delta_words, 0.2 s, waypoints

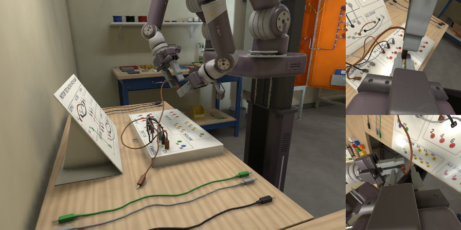R 11 153 897, 44 82 -37, -62 57 54, 40. L 33 192 871, -62 58 54, 66 0 75, 12. Base. Camera 1210, -1 31 95, 100 3 0

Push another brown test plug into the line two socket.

R right 4 down 13 near 10 tipaway 0 L right 0 close 12 B500500500
